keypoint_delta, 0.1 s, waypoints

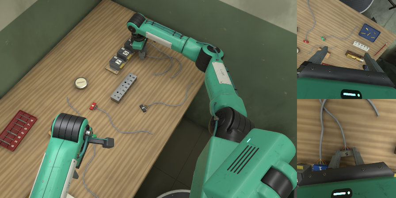R 45 1168 941, 20 98 -6, -29 0 -96, 37. L -152 869 290, 0 100 0, -26 0 -96, 110. Base. Camera 1184, 5 86 50, 100 -6 0

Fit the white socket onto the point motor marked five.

R501499501487501465507500533 L500500500500501501500500501 B500500500
